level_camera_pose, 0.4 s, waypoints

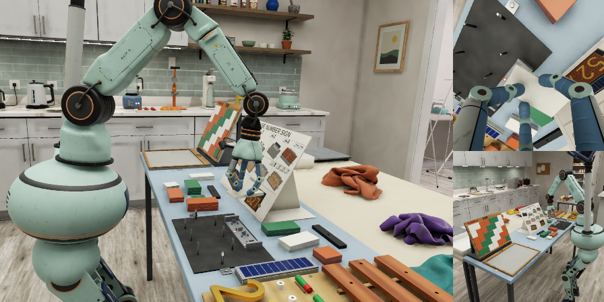R 57 322 965, -12 99 -7, 87 14 47, 33, tips 0 -15 142, 28 9 146, -28 8 146. Base. Camera 1232, 1 21 98, 100 -3 0
R514580491488599493587514547033t500500500i500500500m500500500 B500500500

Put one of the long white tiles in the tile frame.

R497581526488599495589513544018i481496493m519496493
